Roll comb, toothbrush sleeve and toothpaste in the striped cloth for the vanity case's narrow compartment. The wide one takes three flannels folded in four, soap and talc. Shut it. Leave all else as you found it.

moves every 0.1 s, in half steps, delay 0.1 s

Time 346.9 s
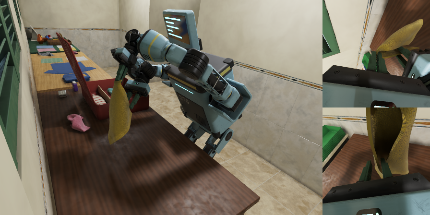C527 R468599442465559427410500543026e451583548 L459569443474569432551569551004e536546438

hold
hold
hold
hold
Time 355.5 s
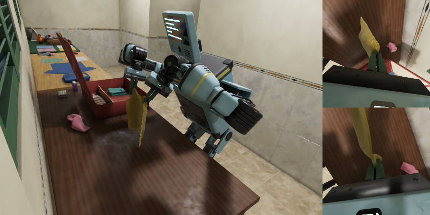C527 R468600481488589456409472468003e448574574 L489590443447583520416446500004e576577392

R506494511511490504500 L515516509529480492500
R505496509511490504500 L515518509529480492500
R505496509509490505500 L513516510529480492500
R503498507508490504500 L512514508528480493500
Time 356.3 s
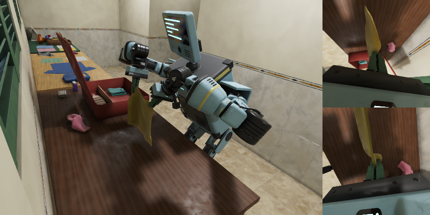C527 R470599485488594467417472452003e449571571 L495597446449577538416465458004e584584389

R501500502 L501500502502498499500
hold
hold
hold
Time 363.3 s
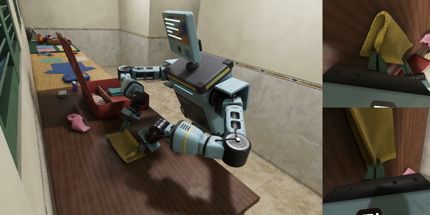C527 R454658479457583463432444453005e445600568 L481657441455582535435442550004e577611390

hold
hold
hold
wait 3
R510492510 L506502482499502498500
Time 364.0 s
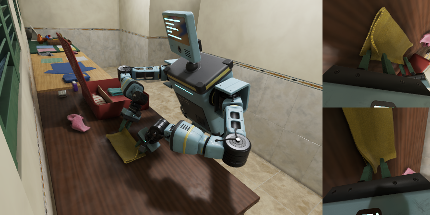C527 R454658479457583463432444453022e445600568 L481657441455582535435442550032e577611390

R521482519499502498500 L517504463496506498500
R525464528499506493500 L523500453495508497500e523484494
R523446535501512486500 L522494451494510492500
R513438538502518480500e499460527 L514486460494508489500
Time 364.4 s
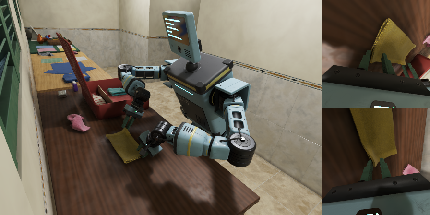C527 R458652484459584464428446456022e445599570 L485657433458584535436446555032e581609389

R504440540502524477500 L506482472494508489500
R496442542501530479500 L501480482494508492500
R491450543501532479500 L497480487494506492500
R487454541502532480500 L497478490494506492500
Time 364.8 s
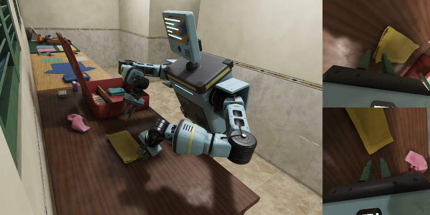C527 R459639493467590472413459471022e445591577 L486654428466588533436453561032e580606389

R484458541503532482500 L498480491494506492500
R483462542502534483500 L497482493494506492500
R484464544502534483500 L495484494491506492500
R482468545502534483500 L492484499491506492500
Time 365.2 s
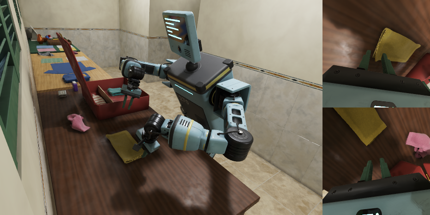C527 R456630502474594480404472494022e445587584 L485649426472591530437459566032e576603390

R481470544503534485500e506484536 L488486502491506492500e483494504
R481472544501534486500e508484535 L485488504491506492500e468484508
R481474544501536486500e508488535 L487490506491506492500
R478478546503536487500 L485490507492506493500
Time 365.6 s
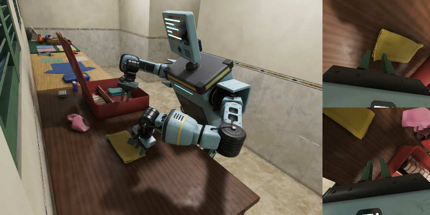C527 R453624512481597486403484519022e447584592 L483646426479595524438468571032e569600391

R478480546501536489500 L485494507492506493500
R480482545501534489500 L487498506492506493500
R478484546501536489500 L488502504492504493500
R478486546501536492500 L488502504492504493500
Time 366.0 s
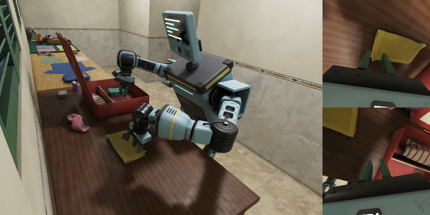C527 R448619522487599491411492545022e449584600 L480645428485597519439475576032e562598394

R478488546501536492500 L489504506492504493500
R480490545501534492500 L489506506495504494500
R482492538501530494500 L491506505495504494500
R486496530502522496500 L493506503
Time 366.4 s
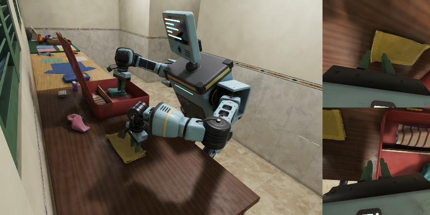C527 R444617532491599494425497566022e451584608 L477647429490598515441482578032e557597396

R489498522500518497500 L495506504497502497500
R494498512
R498500504
R500500500500500500500
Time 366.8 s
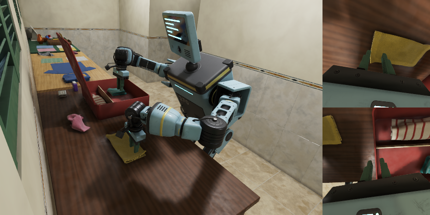C527 R442616536492600495433499574022e453585612 L477647430492599513441485580032e554597398

hold
L500502500500500500513
L498510504
L498522507498502501500
L498534510
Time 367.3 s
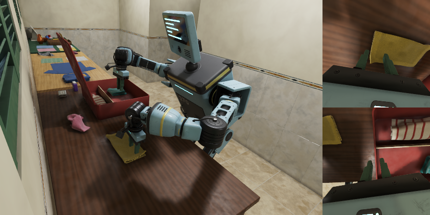C527 R442616536493600495433499574022e453585612 L476648430492599513441485580045e554597398

L498540510500502503500
L499544508
L500542503
L500536503
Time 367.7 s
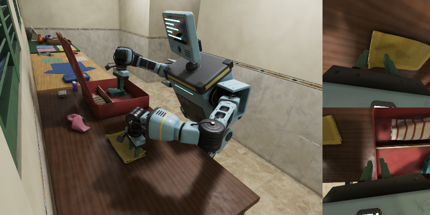C527 R442616536493600495433499574022e453585612 L476656432491599513443484581045e554601398

L500524500e498504501
L500512500
hold
hold
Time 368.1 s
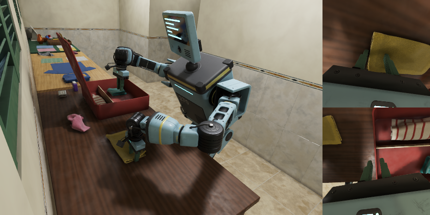C527 R442616536492600495433499574022e453585612 L476662432491599513443484581045e553603398

hold
L500502500500500500496
hold
L500502500500500500496
hold
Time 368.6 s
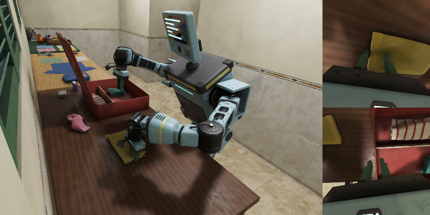C527 R442616536492600495433499574022e453585612 L476662432491599513443484581041e553603398

L500502500500500500496
hold
L500502497499500498496
hold
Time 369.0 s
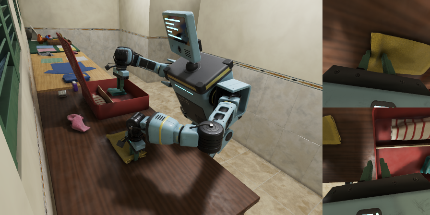C527 R442616536492600495433499574022e453585612 L476662432491599513443484581033e553603398

L500502500500500500496
hold
L502502499500500500496
hold
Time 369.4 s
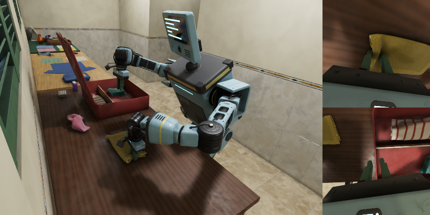C527 R442616536492600495433499574022e453585612 L476662432491599513443484581026e553603398

L500502500499500498496
hold
L502502499500500500496
hold
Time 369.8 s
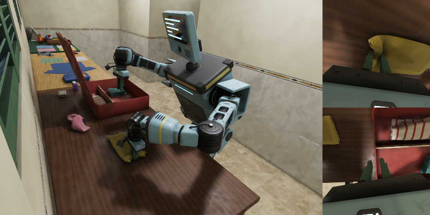C527 R442616536492600495433499574022e453585612 L476662432491599513443484581019e553603398

L500504500500500500496
hold
L500504500499500498496
hold
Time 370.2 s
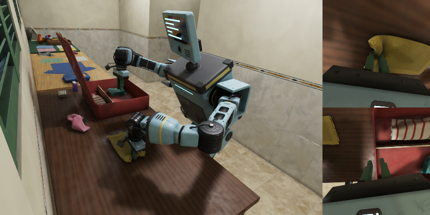C527 R442616536492600495433499574022e453585612 L476662432490599513443484581014e554603398

hold
hold
L500492500502500499495
L498478501503500500504
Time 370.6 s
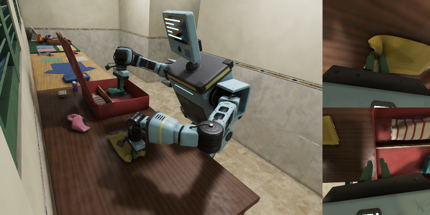C527 R442616536492600495433499574022e453585612 L476662432491599513443484581011e553603398

L497466505501500502504
L495458509
L490454513500500500504
L485458517499500498500
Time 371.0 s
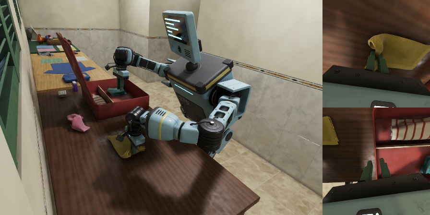C527 R442616536492600495433499574022e453585612 L475654434490599514443483580009e553601398

L482464522495500497500
L482468525493500495500
L480474529493500495500
L477478532493502495500e463476527
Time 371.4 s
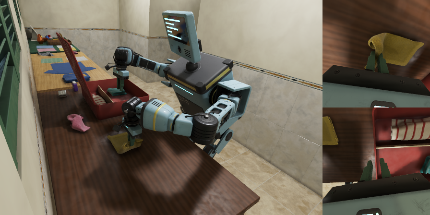C527 R442616536492600495433499574022e453585612 L471646439493599511442487581009e547596402

L476482535493502495500
L475484533492500496500
L474488534491500495500
L475492536492500493500
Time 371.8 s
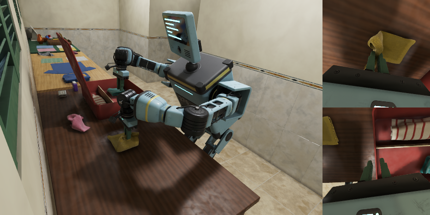C527 R442616536493600495433499574022e452585612 L466642446496600505443494582009e539592409

L475498536492500493500
L474502534491500495500
L474508534491500495500
L476512535491500495500
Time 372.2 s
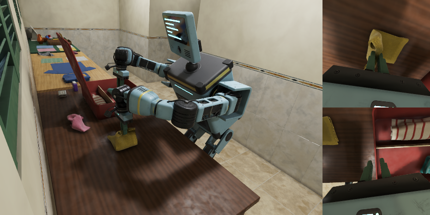C527 R442616536492600495433499574022e452585612 L461642454501600499442501582009e530591418

L478518533492500496500
L477520532493500495500e471500547
L477524529493500495500
L479528528495500497500
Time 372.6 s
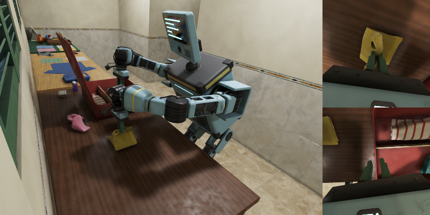C527 R442616536492600495433499574022e453585612 L456646461505600493442508581009e523591429

L480532529496500498500
L479528528496500498500
L482526525
L485526523
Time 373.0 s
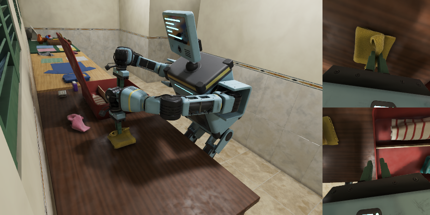C527 R442616536492600495433499574022e453585612 L451652468507599490443512581009e518594438

L488522517
L493518511
L497512505
hold
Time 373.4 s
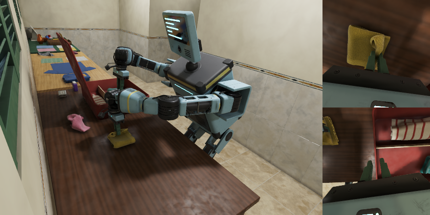C527 R442616536492600495433499574022e453584612 L449657471507599490443512581009e516597444

hold
hold
L500500500499500498527
hold
L500500500500500500500
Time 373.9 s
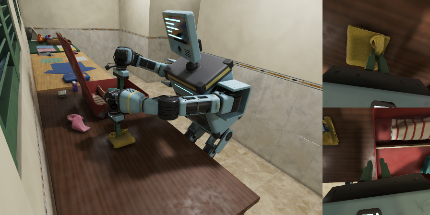C527 R442616536492600495433499574022e453584612 L449657471507599490443512581017e515598444

hold
hold
hold
hold
R499500498500500500520 L488494517507500505500
